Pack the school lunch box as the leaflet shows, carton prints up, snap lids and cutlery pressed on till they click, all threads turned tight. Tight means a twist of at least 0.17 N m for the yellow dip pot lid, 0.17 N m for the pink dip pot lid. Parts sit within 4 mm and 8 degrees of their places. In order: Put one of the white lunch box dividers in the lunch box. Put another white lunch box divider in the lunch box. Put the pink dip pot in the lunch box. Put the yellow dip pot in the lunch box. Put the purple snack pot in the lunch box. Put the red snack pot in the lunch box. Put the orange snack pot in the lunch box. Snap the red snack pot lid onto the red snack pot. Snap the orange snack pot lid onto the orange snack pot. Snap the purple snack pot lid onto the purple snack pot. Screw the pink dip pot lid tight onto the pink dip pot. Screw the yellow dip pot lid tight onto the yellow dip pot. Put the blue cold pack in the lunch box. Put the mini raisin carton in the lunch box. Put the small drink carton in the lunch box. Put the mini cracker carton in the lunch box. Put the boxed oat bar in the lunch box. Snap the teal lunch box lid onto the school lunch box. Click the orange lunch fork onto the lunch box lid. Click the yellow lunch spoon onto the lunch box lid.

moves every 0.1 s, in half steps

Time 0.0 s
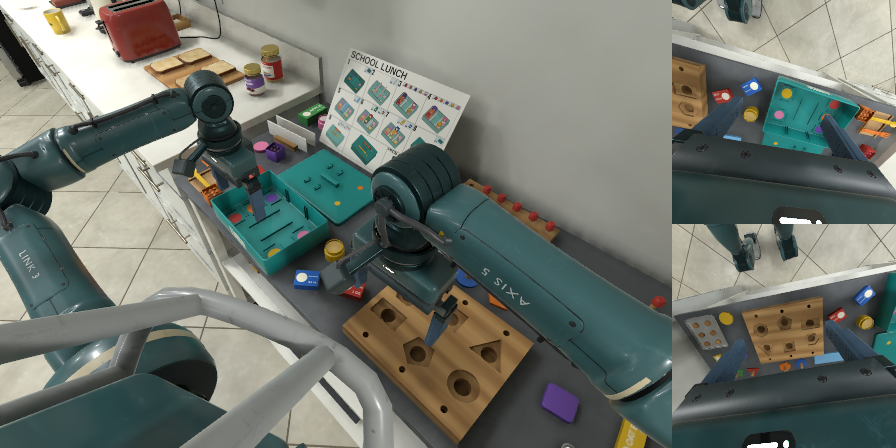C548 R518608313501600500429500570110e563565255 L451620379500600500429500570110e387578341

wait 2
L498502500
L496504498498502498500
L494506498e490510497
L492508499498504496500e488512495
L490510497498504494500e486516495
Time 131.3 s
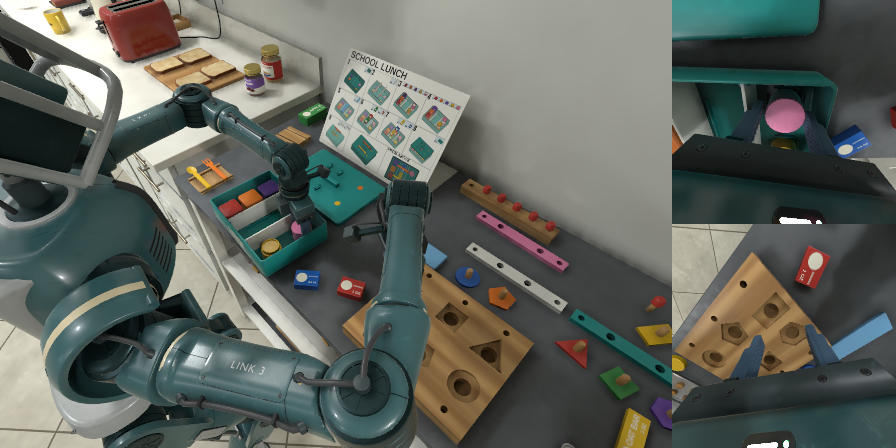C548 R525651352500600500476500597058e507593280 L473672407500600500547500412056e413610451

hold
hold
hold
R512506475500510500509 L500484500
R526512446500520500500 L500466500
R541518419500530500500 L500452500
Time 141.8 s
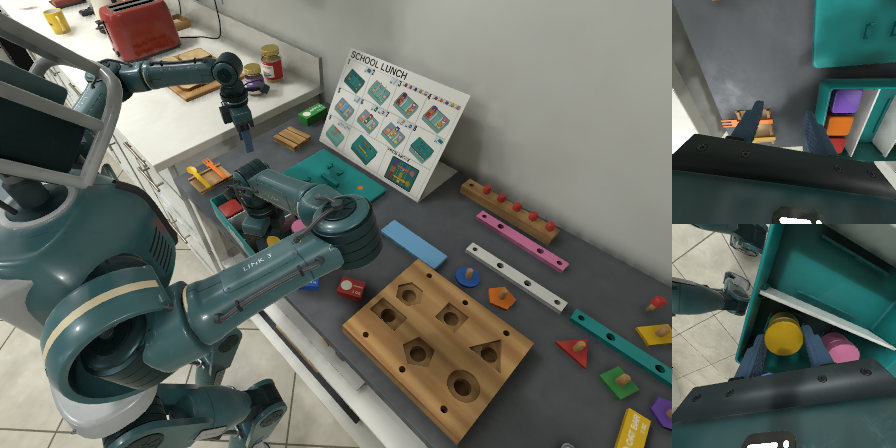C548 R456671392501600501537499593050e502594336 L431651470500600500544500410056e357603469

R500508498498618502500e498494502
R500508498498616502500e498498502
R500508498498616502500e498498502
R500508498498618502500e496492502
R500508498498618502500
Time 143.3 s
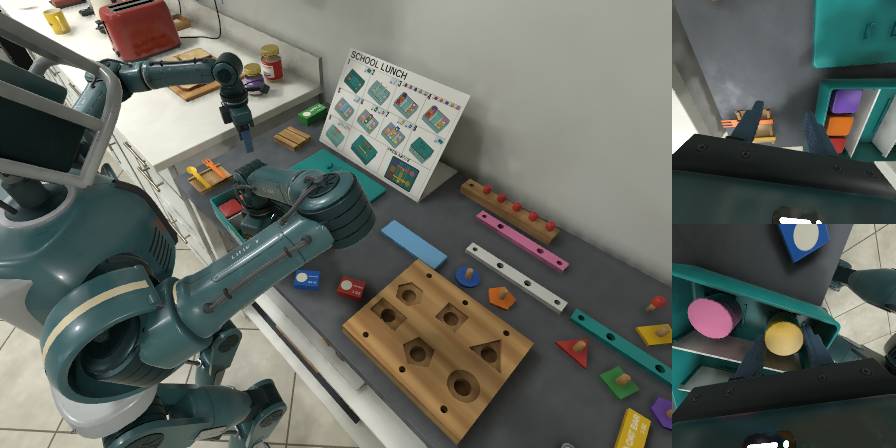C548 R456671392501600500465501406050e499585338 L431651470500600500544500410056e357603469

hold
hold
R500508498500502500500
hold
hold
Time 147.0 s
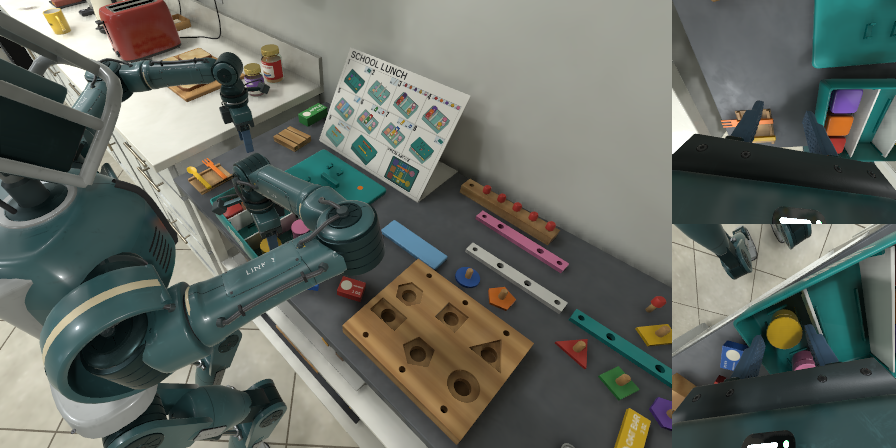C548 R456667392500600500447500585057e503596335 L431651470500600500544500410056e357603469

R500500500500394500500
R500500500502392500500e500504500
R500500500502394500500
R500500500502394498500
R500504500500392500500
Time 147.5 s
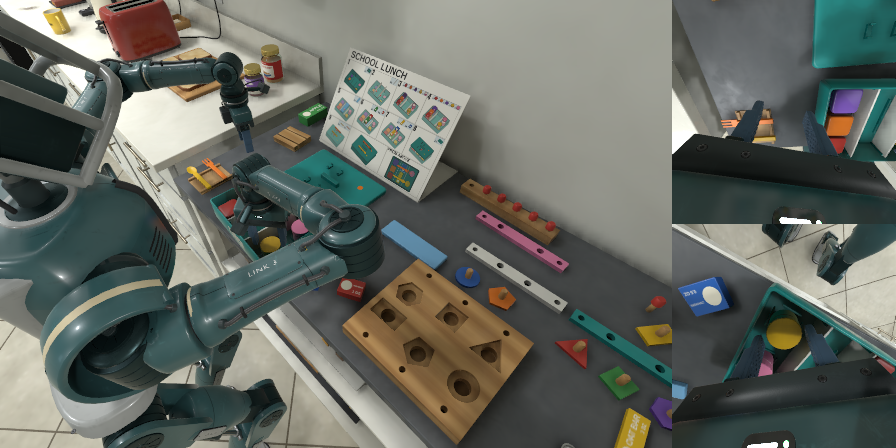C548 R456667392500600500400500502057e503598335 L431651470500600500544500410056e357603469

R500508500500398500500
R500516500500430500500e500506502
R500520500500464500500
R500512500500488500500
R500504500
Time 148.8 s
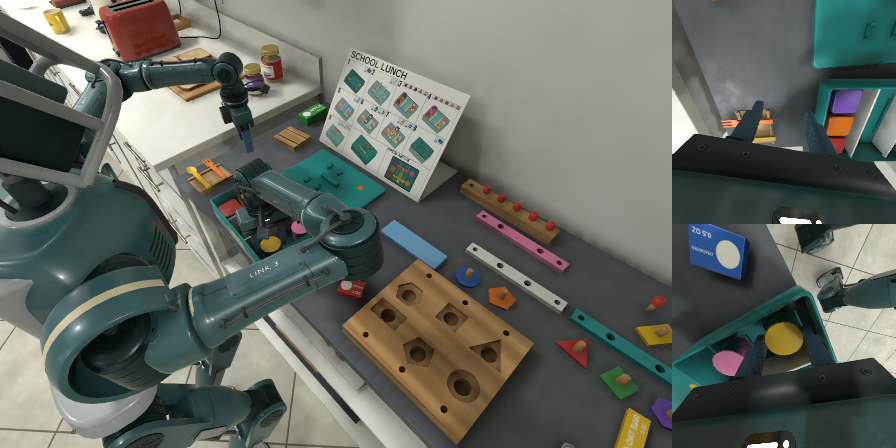C548 R456671392500600500409500458050e503600335 L431651470500600500544500410056e357603469

R500504500500520500500
R500508500500558500500
R500514500500584500500
R500518500500594500500
R500522500498594500500
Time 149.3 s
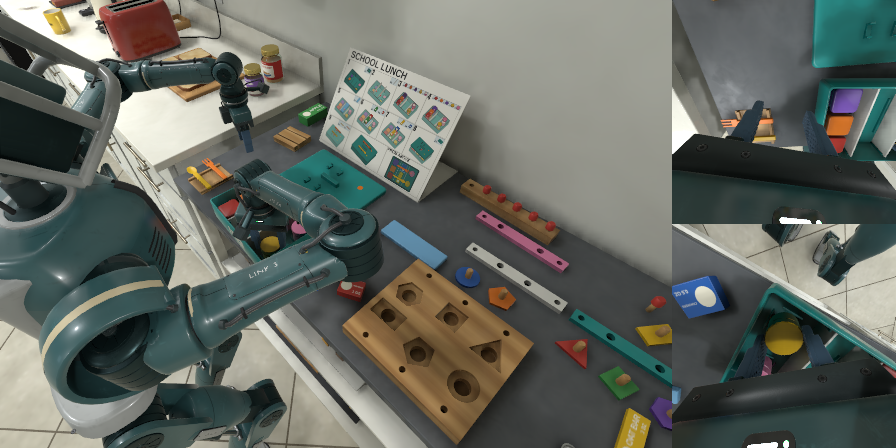C548 R456671392500600501402500519050e503601335 L431651469500600500544500410056e357603469

R500522498498594500500
R500522498498596500500
R500522498498594502500
R500522498498594502500
R500522498498596502500
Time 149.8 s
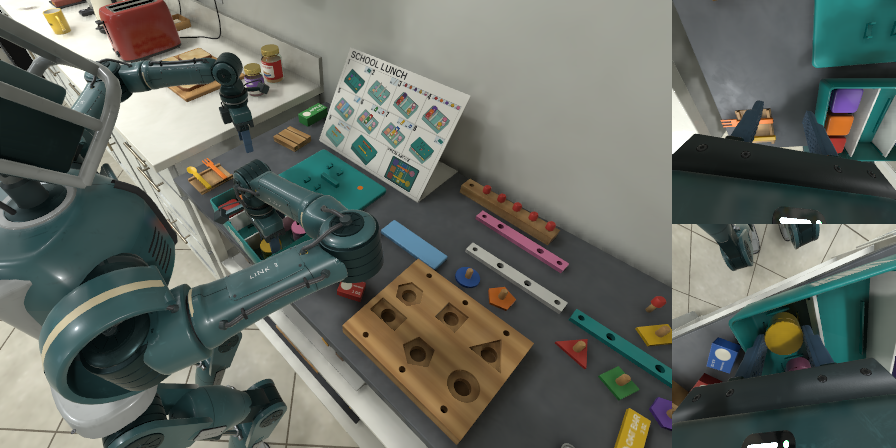C548 R456671392501600501451500587050e503601335 L431651469500600500544500410056e357603469

R500524498498596502500
R500524498498596502500
R502522498498596502500
R502524498498594502500
R500524498498594502500
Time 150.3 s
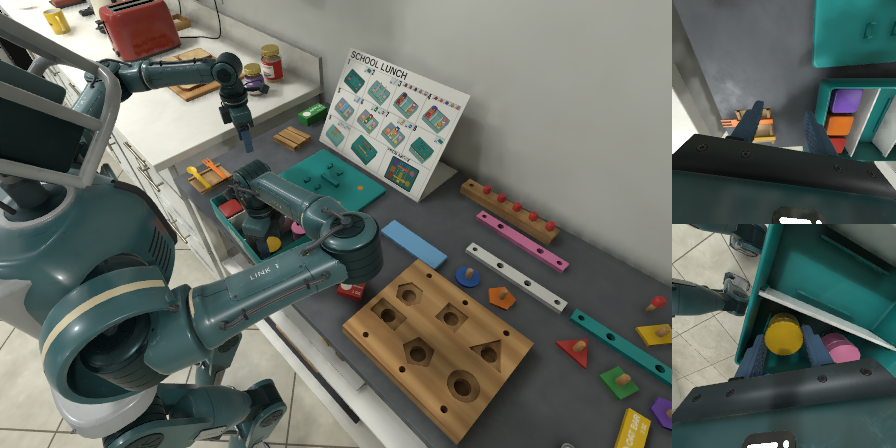C548 R456671392501600501535499594050e504602335 L431651470500600500544500410056e357603469

R502524498498596502500
R502524498498596502500
R500522498496596502500
R500522498496596502500
R500524496498594500500
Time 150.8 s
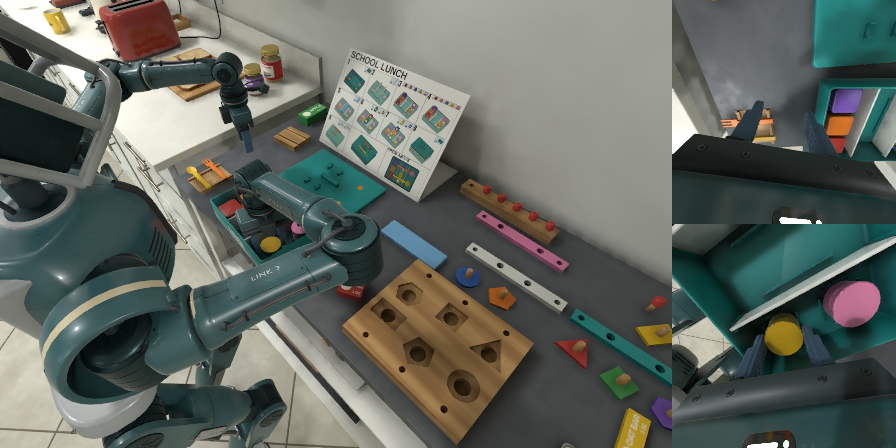C548 R456671392501600501594499533050e504603335 L431651470500600500544500410056e357603469

R500524496498594500500
R500522496496594502500
R500524496496596502500
R500524496498596502500
R500524496498596502500
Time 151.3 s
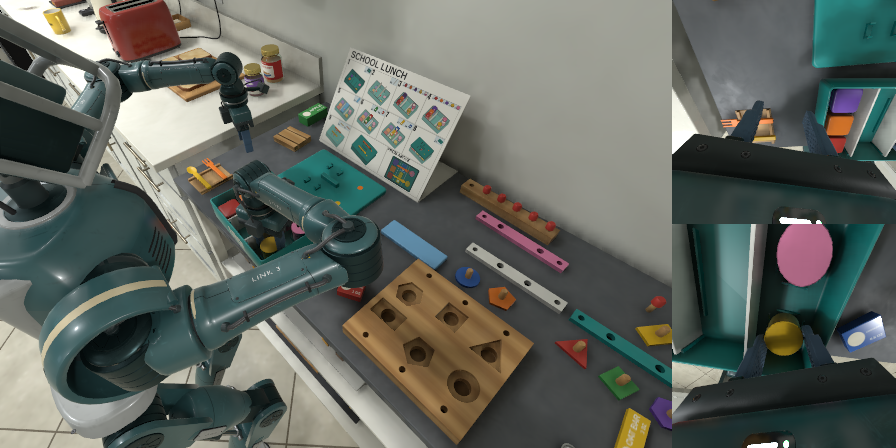C548 R457671392501600501586500449050e504604335 L431651470500600500544500410056e357603469

R500524498498590504500
R500524498496572502500
R500524496496554502500
R500524496498540502500
R500524496498530502500
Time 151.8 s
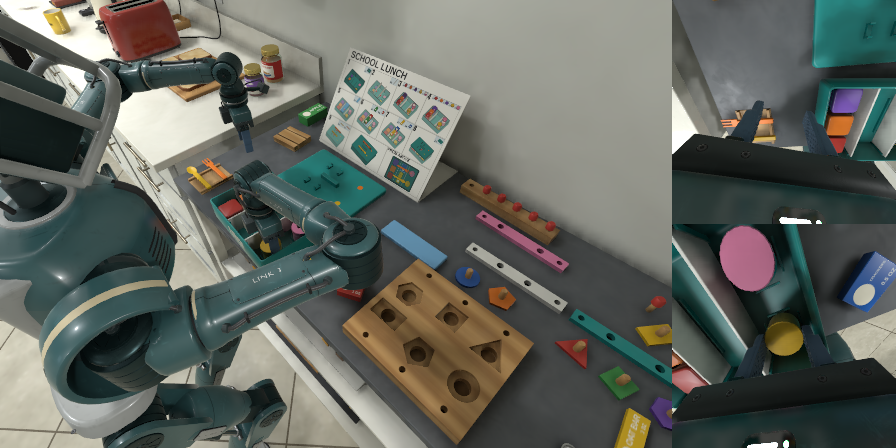C548 R456672392501600501548501412050e504605335 L431651470500600500544500410056e357603469

R500524496498516502500
hold
hold
R500514496498502500510
R500506496498502500506
R500500498
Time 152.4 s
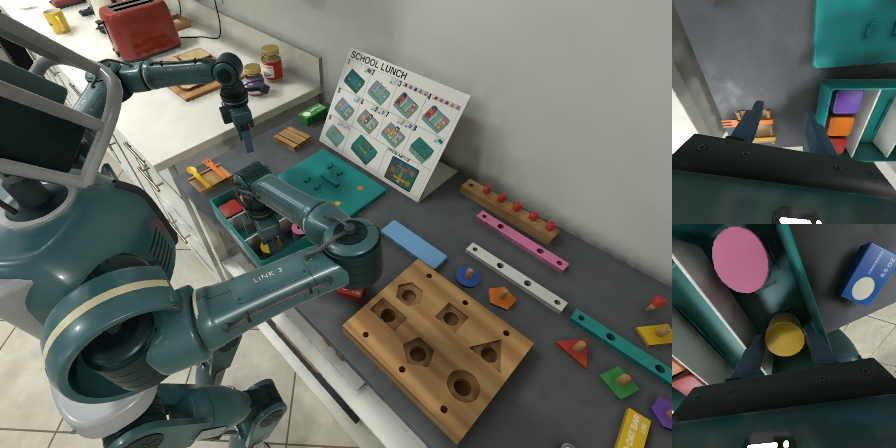C548 R456672392501600500544500410056e504606335 L431651470500600500544500410056e357603469

hold
hold
hold
hold
hold
R502486500
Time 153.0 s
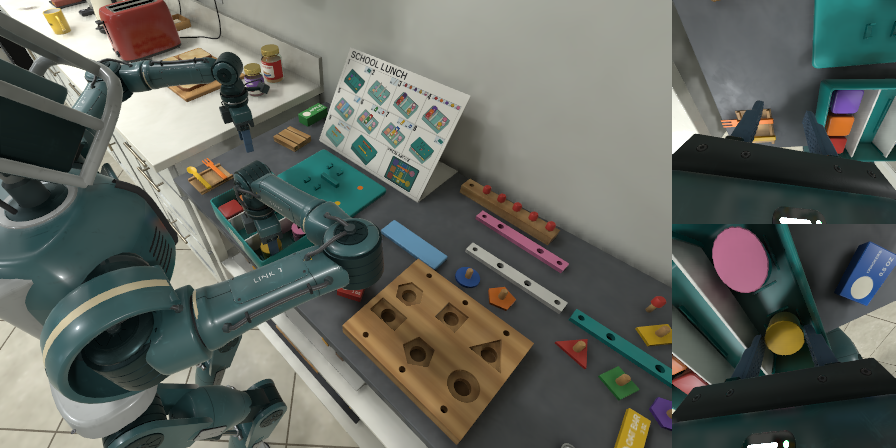C548 R456672391500600500544500410055e504605335 L431651470500600500544500410056e357603469

R502470500
R500458500
R506454502500504502500
R544468503498520500500
R585486506500536500500
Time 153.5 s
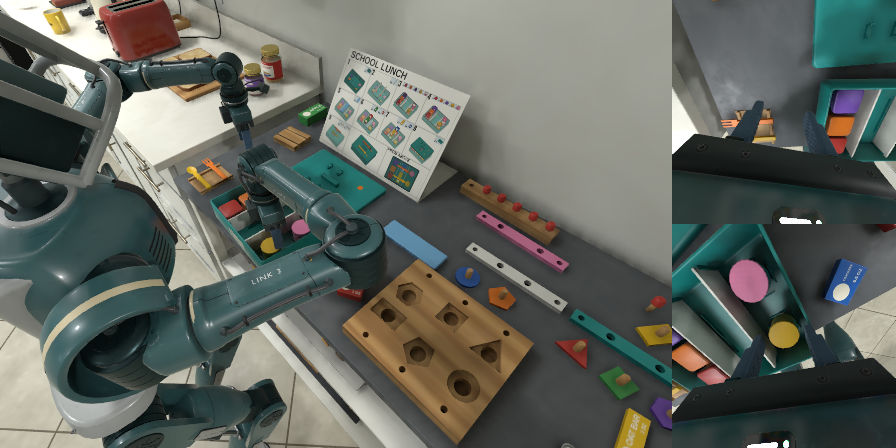C548 R463662392500600500535500406056e505601332 L431651470500600500544500410056e357603469

R611496507500546500500
R619498508500550500500
R619496508500552500500
R619496508500552500500
R619496508500552500500
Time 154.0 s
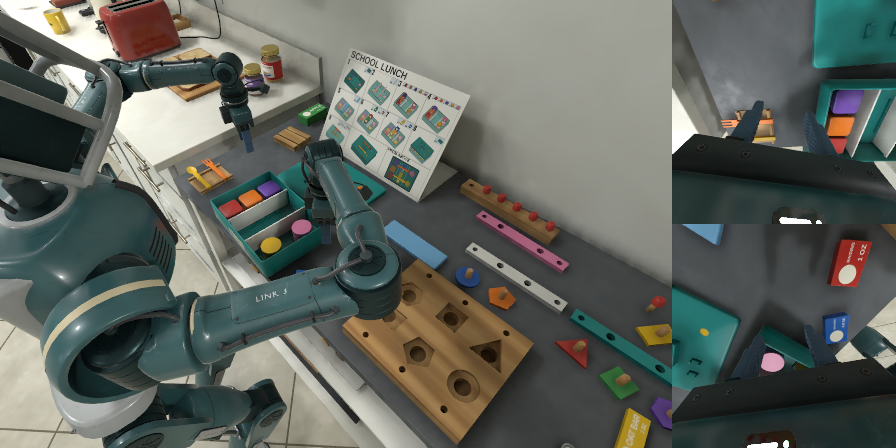C548 R494661394499600500488500401056e509601321 L431651470500600500544500410056e357603469

R617496508500550498500
R617496508500550498500e498492502
R617496506500550498500e497496510 Le498496500
R619494508500552498500e496504524
R617498508500552500500e492508537
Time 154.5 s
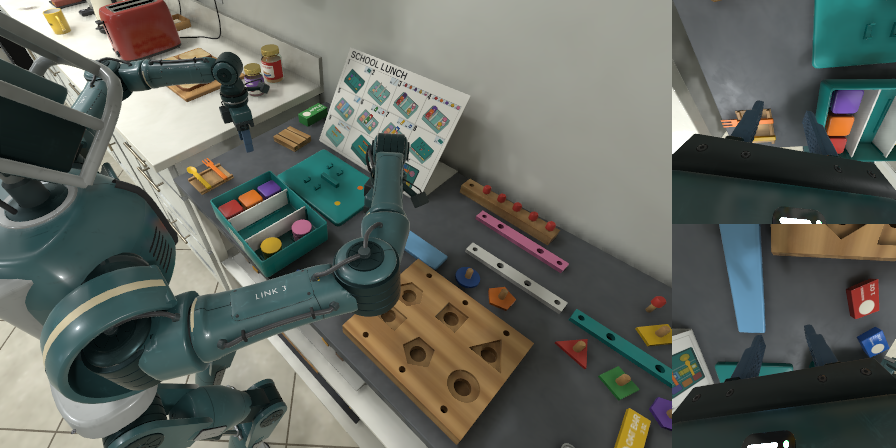C548 R526659396500600500443500418056e508601322 L431651470500600500544500410056e357602469

R611512509500546498500
R599524507500536498500
R567536506500520498500
R534540504
R512528503
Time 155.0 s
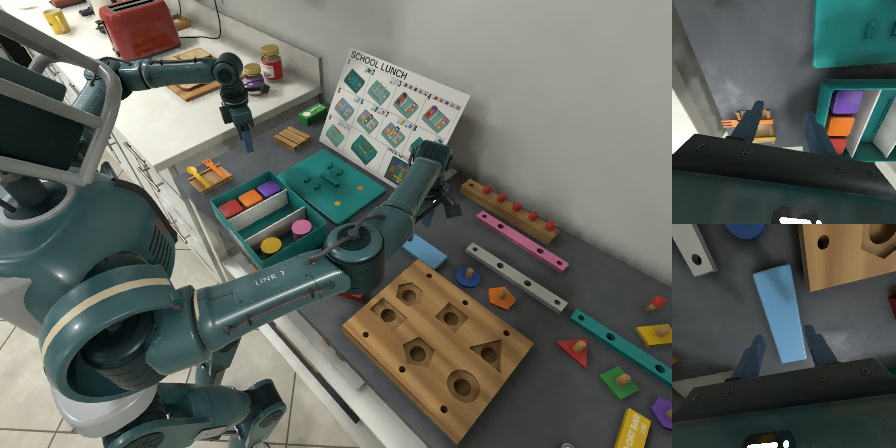C548 R545667397499600500427499432056e505607334 L431651470500600500544500410056e357601469

hold
hold
hold
hold
R496530500500500500515
R492556503
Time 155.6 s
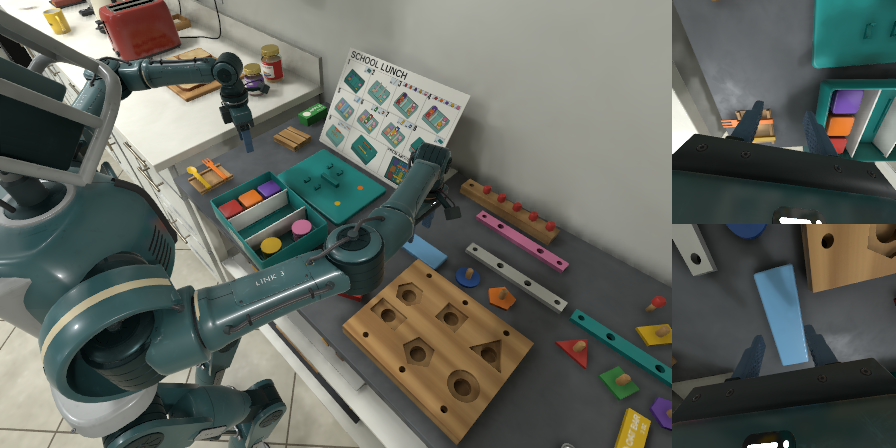C548 R545667397500600500427500432056e504608334 L431651470500600500544500410056e357601469

R492558501500498500500
R496540502
R500522500
hold
hold
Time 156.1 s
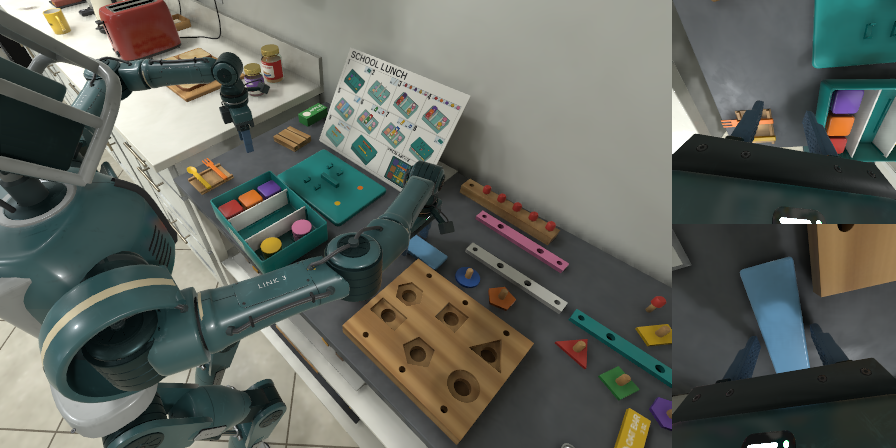C548 R544679397500600500427500431071e504613335 L431651470500600500544500410056e357601469

hold
R500500500500500500478
hold
hold
hold
hold
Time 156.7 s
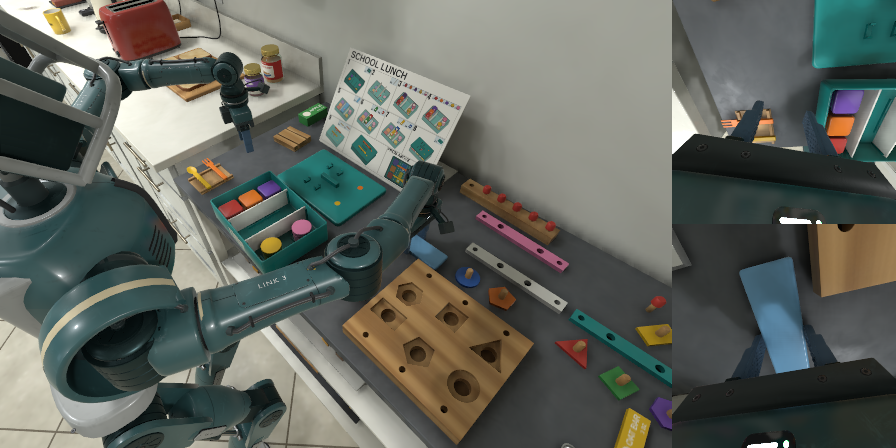C548 R544679397500600500427500431054e504613335 L431651470500600500544500410056e357601469

hold
R500500500500500500492
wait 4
R500480500
R500458500
R500438500
R494430500
